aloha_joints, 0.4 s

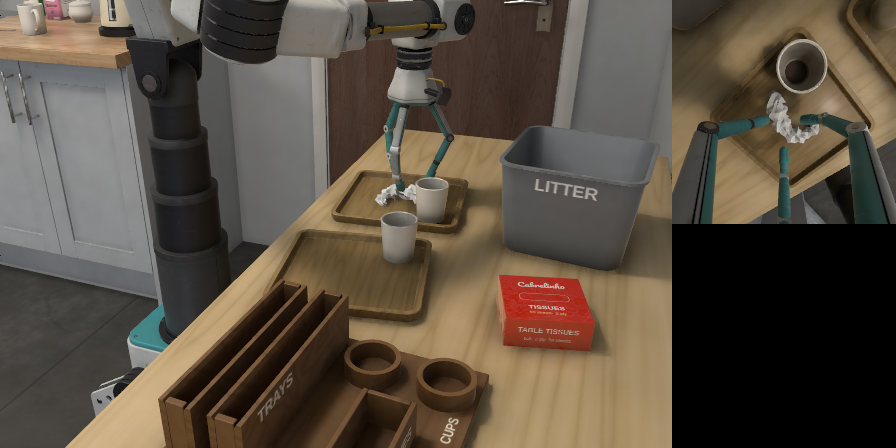R joints 71 26 -85 88 -108 86 40, 499 -15 46, 0 0 -100, -92 -38 0, 55, tips 0 -33 200, 30 17 199, -30 17 200. Torso joints 407. Base. Camera 778 -1090 497, -33 84 -44, 93 36 -1
[1.231, 0.455, -1.477, 1.542, -1.886, 1.500, 0.692, 0.31, 0.000, -0.033, 0.200, 0.030, 0.017, 0.199, -0.030, 0.017, 0.200, 0.407, 0.000, 0.000, 0.000]

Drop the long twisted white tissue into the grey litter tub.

[1.199, 0.449, -1.492, 1.516, -1.914, 1.462, 0.680, 0.23, 0.000, -0.023, 0.200, 0.024, 0.014, 0.199, -0.023, 0.013, 0.200, 0.407, 0.000, 0.000, 0.000]
